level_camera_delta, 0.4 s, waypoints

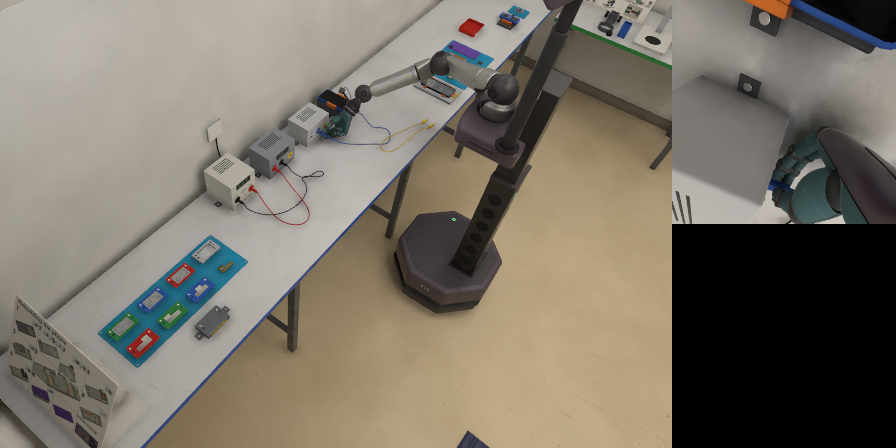R 71 1566 1697, -78 9 -62, 9 100 3, 3, tips 13 39 124, 23 55 125, 7 57 125, -10 43 56, -22 42 51. Base. Camera 1612, 6 79 61, 100 -8 0

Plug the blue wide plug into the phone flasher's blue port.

R496498505500500500497t511550464i495473485m497474484r500499501l501500500 B500500500
